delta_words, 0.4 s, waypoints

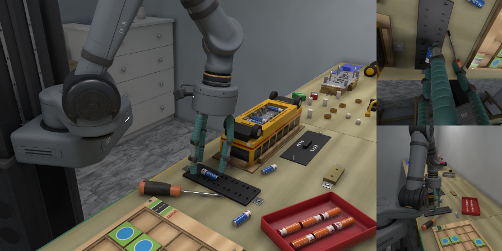R 40 404 639, -11 99 -10, 27 -7 -96, 67. Base. Camera 461, 0 42 91, 100 0 0

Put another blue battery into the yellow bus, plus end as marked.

R right 2 down 29 away 4 tipaway 0
